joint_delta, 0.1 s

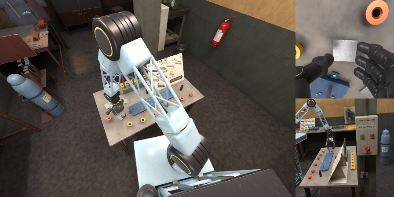R joints -33 43 5 119 -9 18 8, 503 336 59, -1 1 -100, 80 60 0, 43, tips 0 -34 176, 30 32 178, 0 32 178, -30 32 178. Torso joints 608. Camera 12 189 929, 57 -12 -82, -20 -98 0

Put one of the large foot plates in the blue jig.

R499502497499499496500501t500500500i500500500m500500500r500500500
